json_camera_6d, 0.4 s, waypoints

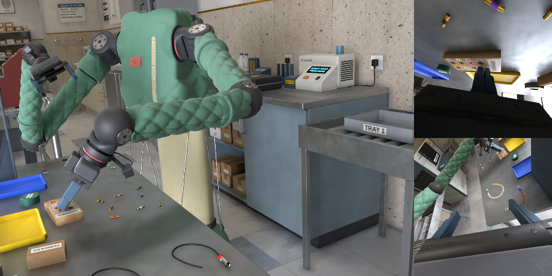R -515 -186 1380, 61 61 -50, -79 53 -32, 110. L -320 146 889, -57 82 10, 17 24 -96, 4. Camera 374, -7 -97 -25
{"right": {"position": [-0.515, -0.186, 1.380], "rotation": [-0.065, -0.588, -0.806, -0.787, 0.527, -0.321], "gripper": 0.110}, "left": {"position": [-0.320, 0.146, 0.889], "rotation": [0.807, 0.526, 0.269, 0.166, 0.235, -0.958], "gripper": 0.004}}

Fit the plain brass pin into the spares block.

{"right": {"position": [-0.515, -0.186, 1.380], "rotation": [-0.066, -0.589, -0.805, -0.787, 0.527, -0.321], "gripper": 0.110}, "left": {"position": [-0.320, 0.147, 0.889], "rotation": [0.807, 0.526, 0.269, 0.166, 0.235, -0.958], "gripper": 0.000}}
